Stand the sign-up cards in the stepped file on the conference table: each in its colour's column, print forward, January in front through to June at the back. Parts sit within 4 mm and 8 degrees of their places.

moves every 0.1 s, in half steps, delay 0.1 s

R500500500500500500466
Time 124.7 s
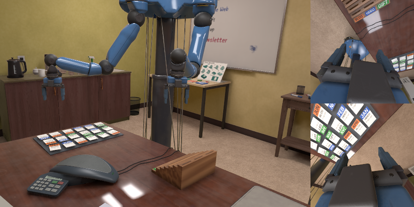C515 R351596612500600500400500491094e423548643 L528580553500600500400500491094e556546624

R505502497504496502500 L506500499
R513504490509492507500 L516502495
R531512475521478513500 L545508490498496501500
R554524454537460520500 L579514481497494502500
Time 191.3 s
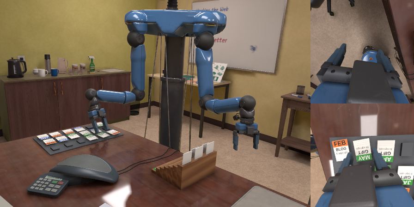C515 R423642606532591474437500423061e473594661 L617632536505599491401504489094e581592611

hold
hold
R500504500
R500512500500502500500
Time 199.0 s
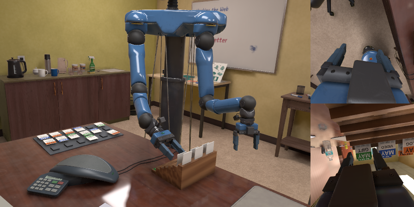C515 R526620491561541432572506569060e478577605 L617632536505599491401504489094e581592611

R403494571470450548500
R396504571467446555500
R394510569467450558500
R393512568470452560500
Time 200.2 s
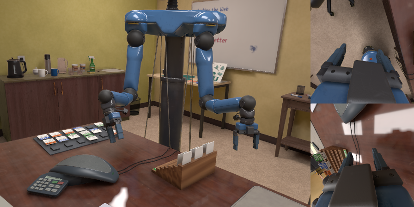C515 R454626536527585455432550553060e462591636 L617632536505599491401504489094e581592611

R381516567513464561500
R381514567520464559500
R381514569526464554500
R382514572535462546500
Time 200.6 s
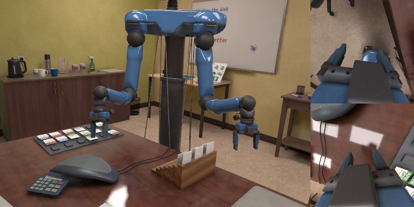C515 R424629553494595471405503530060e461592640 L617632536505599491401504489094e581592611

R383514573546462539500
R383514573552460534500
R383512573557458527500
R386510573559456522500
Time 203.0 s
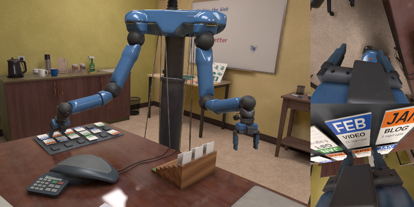C515 R357646597459580544427500432060e436582626 L617632536505599491401504489094e581592611

hold
hold
hold
hold
R500488500500500500495
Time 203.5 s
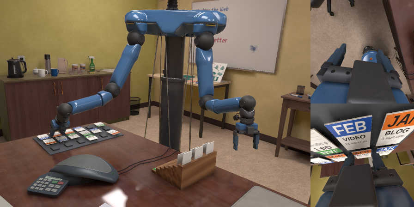C515 R357646597459580544427500432053e436582626 L617632536505599491401504489094e581592611

R507476498498500499500
R537466486492500494500
R574460471484500488500
R599464461476500481500
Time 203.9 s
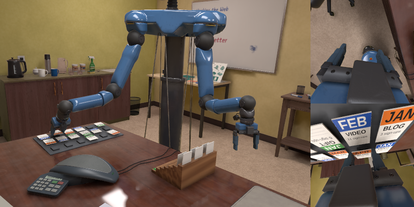C515 R360642596460582542427499432053e439583628 L617632536505599491401504489094e581592611

R614472455471498475500
R621480453471498475500
R622482452473500476500
R622482452476500479500
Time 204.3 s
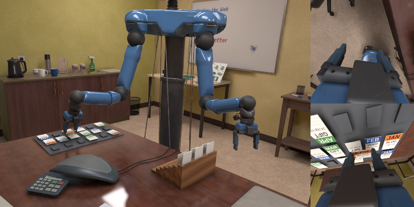C515 R384635586474593524427497431053e449589634 L617632536505599491401504489094e581592611

R621482453478498480500
R623482454478498480500
R623482454479500481500
R623484454481500482500
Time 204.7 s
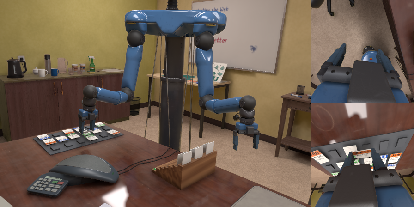C515 R411631576488599507428495431053e458591639 L617632536505599491401504489094e581592611

R621484453481500482500
R621482453481500482500
R621482453482498484500
R621482453482498484500
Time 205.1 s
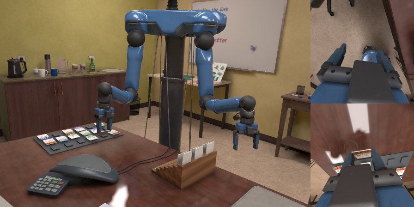C515 R441626565501600491427494432053e464593642 L617632536505599491401504489094e581592611

R621482453481500485500
R622482452480500484500
R622482452481500482500
R621482453482500484500
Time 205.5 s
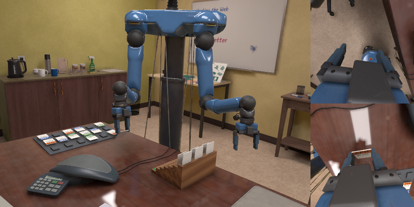C515 R467622554512597477427493432053e468593642 L617632536505599491401504489094e581592611

R621482453482498484500
R622482452481498482500
R622482452478500483500
R622482452478500483500
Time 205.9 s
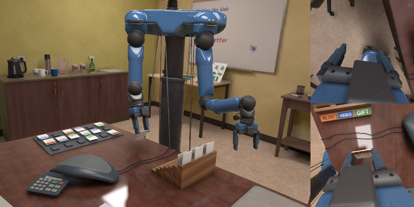C515 R494618544523591464427492432053e472592640 L617632536505599491401504489094e581592611

R622480452479498481500
R622482452478498480500
R622482452475500480500
R622484452473500479500
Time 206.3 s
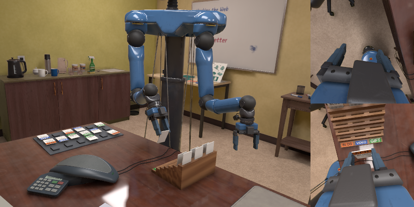C515 R517615535533581453427491433053e476591636 L617632536505599491401504489094e581592611

R621486450473498476500
R615490451476498479500
R607496455481500485500
R584508462489500491500
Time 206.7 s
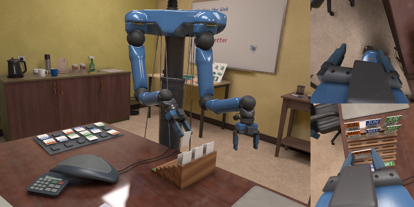C515 R544612524545565439426490434053e482589631 L617632536505599491401504489094e581592611

R556518471
R526518483
R508512493
R500506500
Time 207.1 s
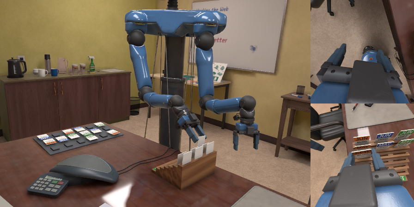C515 R557615518548560436425490434053e489585624 L617632536505599491401504489094e581592611

hold
hold
hold
R500510500
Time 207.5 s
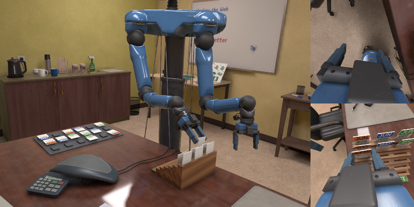C515 R557616518548560436425490434053e489585624 L617632536505599491401504489094e581592611

R500520500498500499500
R502518501
R502514501501500498500
R500516500507500495500
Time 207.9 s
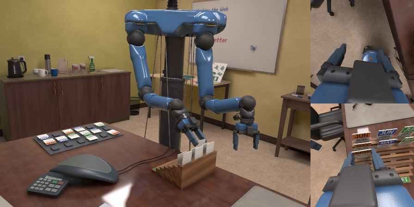C515 R557620518548560436425490434053e489585625 L617632536505599491401504489094e581592611

R495518496510500490500
R495518496509500489500
R494516498506500492500
R497510500
